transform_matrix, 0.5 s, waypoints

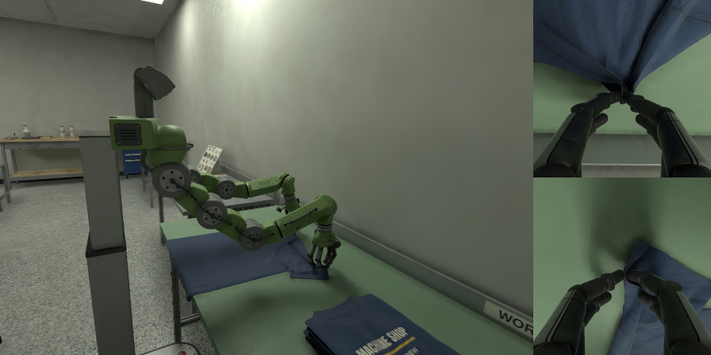R 639 -300 850, 6 0 -100, -100 0 -6, 0, tips 18 -3 143, 18 13 145, -18 31 146, -18 -24 146. L 758 74 871, 31 1 -95, -1 100 0, 0, tips 18 7 147, 18 -8 148, -18 -29 147, -18 29 147. Base. Camera -68 -1086 1435, 47 85 -22, 88 -48 3
right matrix: 0.003 -0.998 0.056 0.639 -1.000 -0.003 -0.001 -0.300 0.001 -0.056 -0.998 0.850; gripper: 0.000; thumb: 0.018 -0.003 0.143; index: 0.018 0.013 0.145; middle: -0.018 0.031 0.146; ring: -0.018 -0.024 0.146
left matrix: -0.952 -0.010 0.305 0.758 -0.008 1.000 0.008 0.074 -0.305 0.005 -0.952 0.871; gripper: 0.000; thumb: 0.018 0.007 0.147; index: 0.018 -0.008 0.148; middle: -0.018 -0.029 0.147; ring: -0.018 0.029 0.147
base: 0.000 0.000 0.000

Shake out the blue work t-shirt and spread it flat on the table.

right matrix: 0.003 -0.998 0.055 0.639 -1.000 -0.003 -0.002 -0.300 0.002 -0.055 -0.998 0.850; thumb: 0.018 0.003 0.140; index: 0.018 -0.001 0.139; ring: -0.018 -0.024 0.147
left matrix: -0.951 -0.011 0.309 0.765 -0.009 1.000 0.008 0.074 -0.309 0.005 -0.951 0.852; thumb: 0.018 -0.030 0.121; index: 0.018 0.043 0.104
